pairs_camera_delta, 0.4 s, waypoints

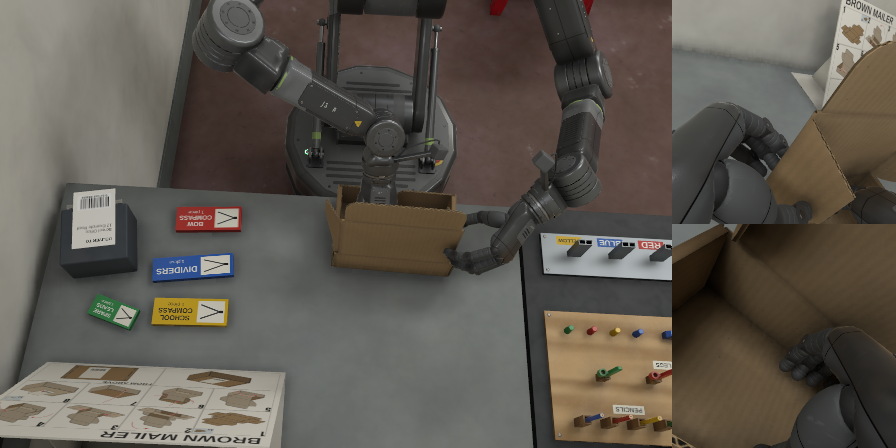R 87 20 1259, -3 42 91, -2 91 -42, 70, tips 15 4 124, 21 89 125, 4 89 125, -13 90 121, -27 89 109. L 204 28 1131, -87 7 49, 16 -90 41, 37, tips 17 -19 125, 21 -71 125, 4 -71 125, -12 -71 122, -27 -73 109. Base. Camera 1920, 3 -41 -91

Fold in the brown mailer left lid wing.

R: position x=-1 y=+3 z=+10 rotation rx=+1.0 ry=+0.0 rz=-0.1 grip=+1 thumb thumb_x=+3 thumb_y=+3 thumb_z=+1 index index_x=+0 index_y=+0 index_z=+0 middle middle_x=+0 middle_y=+8 middle_z=+1 ring ring_x=+0 ring_y=+0 ring_z=+0 little little_x=-1 little_y=+3 little_z=-1 | L: position x=+55 y=+5 z=+1 rotation rx=+0.1 ry=-0.1 rz=-0.1 grip=-4 thumb thumb_x=+0 thumb_y=-3 thumb_z=+0 index index_x=+0 index_y=+1 index_z=+0 middle middle_x=+0 middle_y=+1 middle_z=+0 ring ring_x=+0 ring_y=+0 ring_z=+0 little little_x=+0 little_y=-1 little_z=+0
